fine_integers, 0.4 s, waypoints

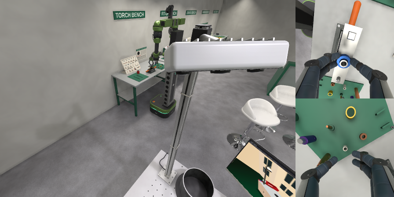R 505 -362 884, 0 0 -100, -88 48 0, 34, tips 0 -26 145, 12 26 146, -12 25 147. L 430 -98 935, 0 0 -100, 98 18 0, 25, tips 0 21 144, 12 -19 145, -12 -24 146. Base. Camera -1060 1831 1866, 51 -63 -59, -77 -64 1
50505,-36195,88442,-16069,26960,-43,3447,0,-2601,14521,1152,2581,14640,-1151,2530,14663,43009,-9848,93456,-20126,-24071,29,2549,0,2090,14367,1151,-1950,14531,-1152,-2388,14588,0,0,0

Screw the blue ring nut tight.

50492,-36229,88434,-16070,26962,-54,3478,0,-2684,14515,1152,2584,14673,-1152,2565,14669,43036,-10189,93501,-21209,-23112,14,1049,0,463,13784,1152,-818,14204,-1151,-1288,14288,7,-20,-5
